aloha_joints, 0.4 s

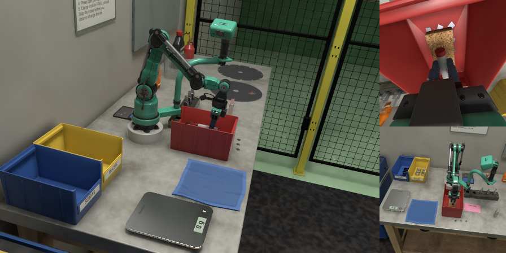R joints -48 11 130 1 98 3, 177 201 974, -10 -10 -99, 71 -71 0, 15. Camera 1120 -511 1595, -74 48 -47, 50 86 10
[-0.841, 0.199, 2.273, 0.010, 1.708, 0.058, 0.20]

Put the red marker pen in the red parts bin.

[-0.841, 0.388, 2.519, 0.008, 1.709, 0.053, 0.00]
